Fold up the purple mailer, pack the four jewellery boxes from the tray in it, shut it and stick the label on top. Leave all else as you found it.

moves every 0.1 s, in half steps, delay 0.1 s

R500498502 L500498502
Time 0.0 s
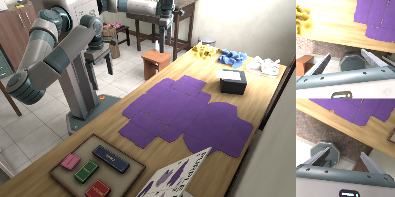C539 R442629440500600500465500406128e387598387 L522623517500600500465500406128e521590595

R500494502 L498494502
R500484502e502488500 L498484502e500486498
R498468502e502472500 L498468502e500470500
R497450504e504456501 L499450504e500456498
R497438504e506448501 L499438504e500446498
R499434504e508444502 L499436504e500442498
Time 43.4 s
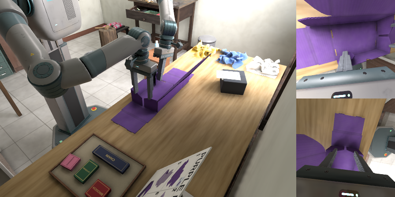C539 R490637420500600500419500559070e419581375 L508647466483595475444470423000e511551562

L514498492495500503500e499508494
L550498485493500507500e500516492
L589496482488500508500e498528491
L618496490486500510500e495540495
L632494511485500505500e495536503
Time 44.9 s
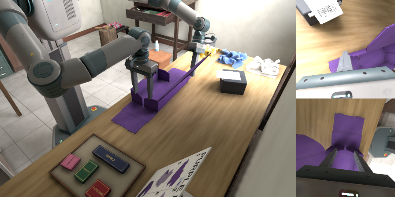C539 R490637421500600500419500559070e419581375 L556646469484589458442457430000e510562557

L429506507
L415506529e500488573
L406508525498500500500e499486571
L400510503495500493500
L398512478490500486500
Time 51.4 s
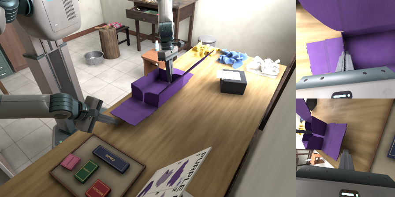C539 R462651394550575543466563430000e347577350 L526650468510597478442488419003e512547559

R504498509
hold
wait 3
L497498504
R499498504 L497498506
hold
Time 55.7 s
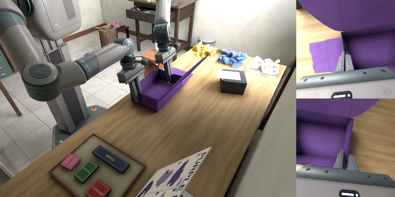C539 R484649426517598488442500419014e415581372 L525650468517598488442500419003e511545552

R496506497493502505500
R496506497495502503493
R496504497495500503493
R496504497495500503495 L498500500500500500524
R496504497495500503495
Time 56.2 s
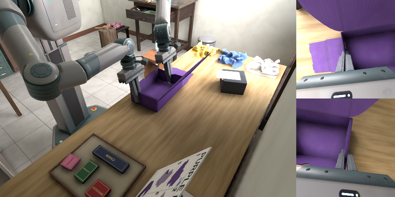C539 R484649426516598487442498419009e415581373 L525650468517598488442500419004e511545552

R496504497495500503495
hold
hold
hold
hold
R496504497495502503508 L493468505e501476504
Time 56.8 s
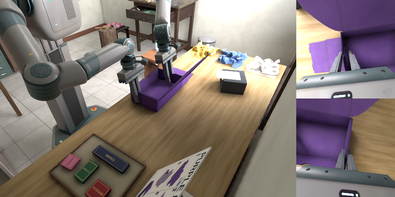C539 R484649426516598487442499419009e415581372 L525650468517598488442500419027e511546552

L486434508
L481396504497500504500
L475380491497500507500
R498502500498500502500 L473390452488502520500e498456500
L467416408482506531497
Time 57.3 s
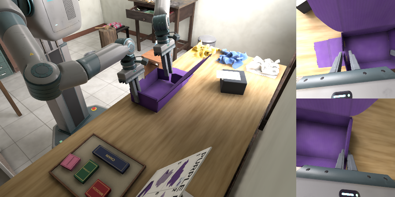C539 R484650426516598486441498419010e416581373 L523635468515598486442497419027e511535556

L458448370476506540500
L447470349476506542497
L434490345476504538500e489558406
L424502345477504534497e483560395
L419514350480502529500
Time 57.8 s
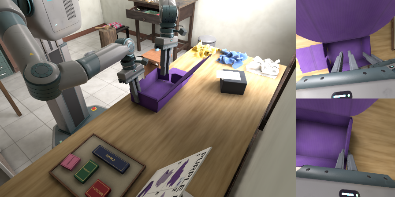C539 R484650426516598486441498419010e415581373 L513626442489595472443471423017e510542540

L419522358481502527497
L431530383484500521500
L448536413489500516497
L469538449492500509500
L484538477495500503497
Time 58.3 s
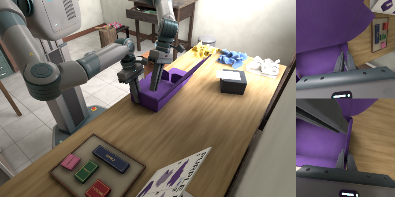C539 R484650426516598486441498419009e416581373 L500631417473589463448455428012e505555524

L493534493
L498530500498500500497
hold
hold
hold
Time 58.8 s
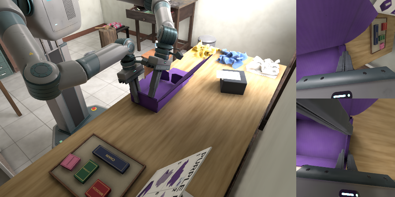C539 R484650426516598486441498419010e415581373 L499635415472588461449452429000e504558524

R498502502498500502514
R498502502498500502510 L496522501
R500500500 L498522502
hold
hold
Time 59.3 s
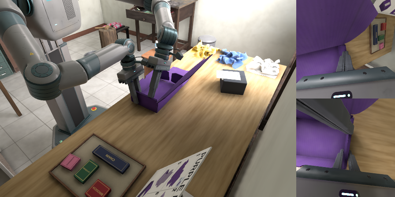C539 R483650426515598485441497419020e416581373 L499635415472587460449451429000e504558524

hold
hold
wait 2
R500500498
R500502498
hold
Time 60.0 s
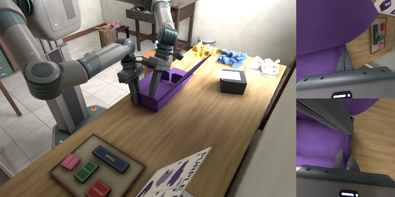C539 R484650425515598485441497419020e416581373 L499635415472587461449452429000e504558524

hold
hold
L497498504e500488492
L499478506
L507462528501500496500
L520452557497500493500
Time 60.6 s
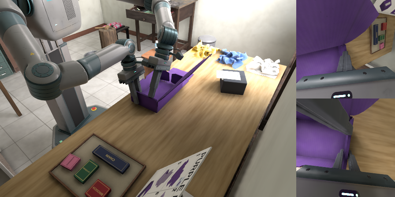C539 R484651425515598485441497419020e416581373 L499634416472588461449452429000e505556524

R497496504502500498500 L536452597494500491500
R497498504505498497500 L550458624491500492500e532476630
R499500504505498497500 L563472640489500494500e527490648
R500500502505498497480 L570484646488500498500e517500654
R500498502502500498500 L571492648488500498500e507512654
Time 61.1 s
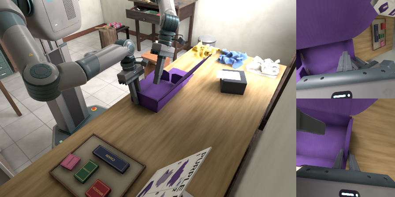C539 R484651425516598487442499419020e414582372 L508627435477587457446452431000e511551550

L571496650488502498500e498516650
L571498650490502498500e489518644
L571500650490502500500e482518635
L571510650490502500500
L571518648488502500500
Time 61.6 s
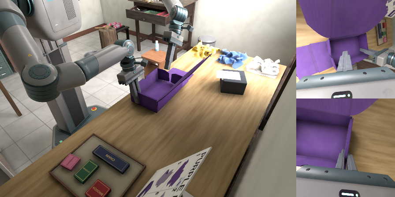C539 R484650425517598488442500419009e414582372 L523626465478584450445447435000e509553580

L569528648488502498500
L567536647488500498500e465532597
R496498499503500496500 L566540647490500500500
R496498497507500493500 L564544643490502500500
R496498497512500492500 L556560625490502500500
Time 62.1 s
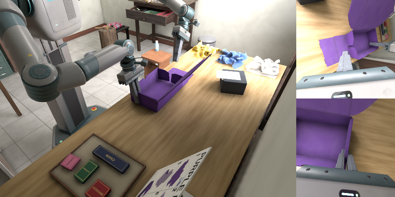C539 R484650425517598488442501419009e413582371 L537633494478579444445442440000e502560601

R497498495514500490500 L546576602490502500500
R496500497514500490500 L530588569491502502500
R496500497512500492500 L515588538493500503500e493550484
R496498499507500493500 L494564499496500501500
L475538471
